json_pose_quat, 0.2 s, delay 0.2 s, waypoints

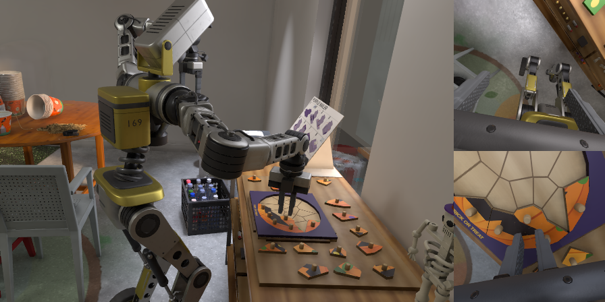R 232 -448 71, 0 0 -100, 51 -86 0, 18. L 288 184 310, 0 0 -100, 0 -100 0, 110. Base. Camera -435 -988 549, 59 73 -34, 79 -61 6
{"right": {"position": [0.232, -0.448, 0.071], "rotation": [0.000, 0.964, 0.266, 0.001], "gripper": 0.018}, "left": {"position": [0.288, 0.184, 0.310], "rotation": [0.000, 1.000, 0.000, -0.001], "gripper": 0.110}, "base": [0.000, 0.000, 0.000]}

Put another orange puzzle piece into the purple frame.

{"right": {"position": [0.146, -0.497, 0.070], "rotation": [0.001, 0.984, 0.179, 0.001]}, "left": {"position": [0.287, 0.184, 0.310], "rotation": [0.000, 1.000, 0.000, 0.000]}, "base": [0.000, 0.000, 0.001]}
